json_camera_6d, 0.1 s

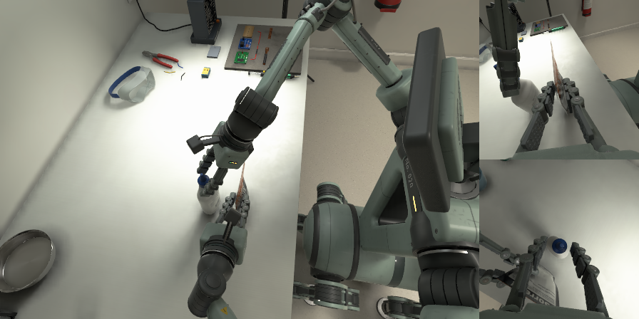R -81 47 633, -45 56 70, -19 -82 53, 51. L -3 100 636, 20 -46 87, 98 14 -15, 19. Camera 705, -5 -53 -84
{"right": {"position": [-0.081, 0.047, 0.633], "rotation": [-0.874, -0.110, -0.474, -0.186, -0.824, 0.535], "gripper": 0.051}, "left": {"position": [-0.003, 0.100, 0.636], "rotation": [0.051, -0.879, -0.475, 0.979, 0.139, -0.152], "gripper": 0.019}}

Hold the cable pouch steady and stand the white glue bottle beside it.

{"right": {"position": [-0.081, 0.047, 0.633], "rotation": [-0.873, -0.110, -0.474, -0.186, -0.824, 0.534], "gripper": 0.059}, "left": {"position": [-0.003, 0.100, 0.636], "rotation": [0.051, -0.879, -0.475, 0.979, 0.139, -0.152], "gripper": 0.017}}
